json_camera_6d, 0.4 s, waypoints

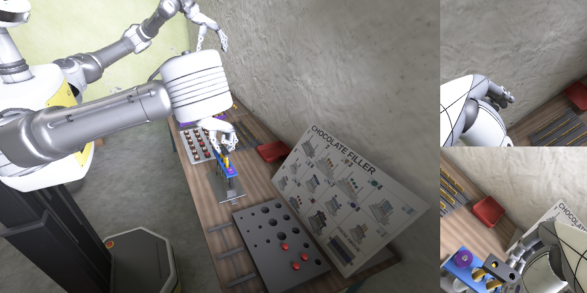R 14 10 824, 11 87 48, 94 -25 24, 18, tips 16 33 134, 26 68 135, 7 67 135, -11 47 60. L -38 -413 928, 4 80 60, -94 23 -25, 104, tips 9 10 133, 25 -112 135, 6 -113 135, -11 -113 131. Base. Camera 697, -4 -80 -60
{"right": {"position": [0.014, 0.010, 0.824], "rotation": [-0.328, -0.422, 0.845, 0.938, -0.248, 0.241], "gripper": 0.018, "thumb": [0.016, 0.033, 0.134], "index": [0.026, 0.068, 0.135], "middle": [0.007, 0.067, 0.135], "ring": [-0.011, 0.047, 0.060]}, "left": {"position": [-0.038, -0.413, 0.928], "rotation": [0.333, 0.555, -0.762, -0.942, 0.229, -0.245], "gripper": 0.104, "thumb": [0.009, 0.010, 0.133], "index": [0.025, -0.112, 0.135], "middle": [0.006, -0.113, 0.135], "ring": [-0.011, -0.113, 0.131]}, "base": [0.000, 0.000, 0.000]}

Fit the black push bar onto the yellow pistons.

{"right": {"position": [0.015, 0.019, 0.829], "rotation": [-0.337, -0.509, 0.792, 0.939, -0.245, 0.242], "gripper": 0.003, "thumb": [0.016, 0.059, 0.124], "index": [0.024, 0.054, 0.130], "middle": [0.006, 0.054, 0.129], "ring": [-0.011, 0.046, 0.060]}, "left": {"position": [-0.038, -0.413, 0.928], "rotation": [0.333, 0.556, -0.762, -0.942, 0.229, -0.245], "gripper": 0.104, "thumb": [0.009, 0.010, 0.133], "index": [0.025, -0.112, 0.135], "middle": [0.006, -0.113, 0.135], "ring": [-0.011, -0.113, 0.131]}, "base": [0.000, 0.000, 0.000]}
